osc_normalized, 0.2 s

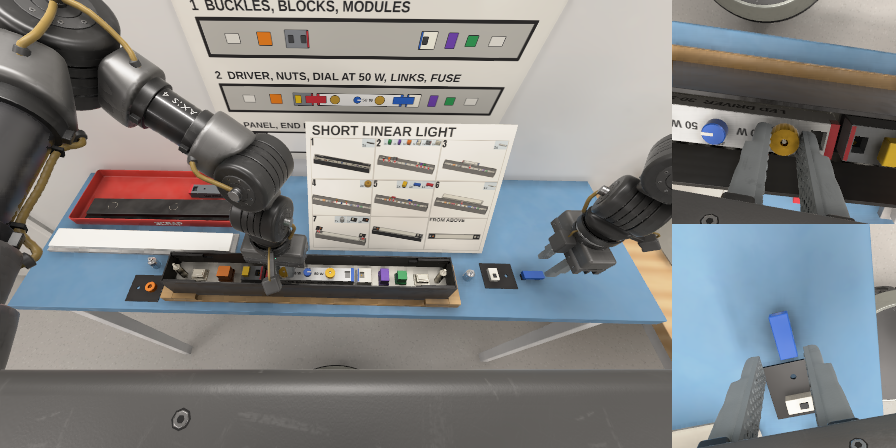R 386 -453 928, 0 0 -100, -100 3 0, 31. L 372 110 925, 0 0 -100, 12 99 0, 21. Base. Head 0 57. Camera 121 0 1498, 54 0 -84, 0 -100 0

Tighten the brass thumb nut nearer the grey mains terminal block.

[0.000, 0.000, 0.000, 0.000, 0.000, 0.000, 0.44, 0.000, -0.001, -0.006, 0.000, 0.000, 0.357, 0.35, 0.000, 0.000, 0.000, 0.000, 0.000]
